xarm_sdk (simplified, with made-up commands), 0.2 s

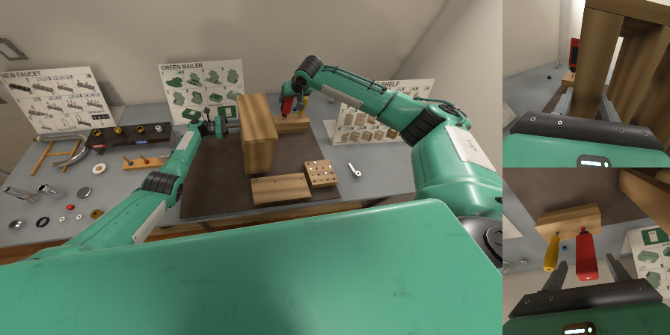R 755 -284 219, 50 -1 -87, 2 100 0, 75. L 725 -51 125, -1 -100 0, -100 1 0, 50. Base. Head -9 58. Camera 125 -12 706, 52 -8 -85, -15 -99 0
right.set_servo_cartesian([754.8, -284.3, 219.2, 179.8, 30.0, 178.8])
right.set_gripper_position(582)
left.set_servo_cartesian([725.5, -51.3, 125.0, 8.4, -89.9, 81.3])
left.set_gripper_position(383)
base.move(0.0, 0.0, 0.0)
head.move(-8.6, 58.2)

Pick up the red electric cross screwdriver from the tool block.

right.set_servo_cartesian([768.3, -285.1, 197.7, 179.8, 30.1, 178.8])
left.set_servo_cartesian([725.1, -51.2, 124.3, 88.1, -89.5, 1.5])
left.set_gripper_position(304)
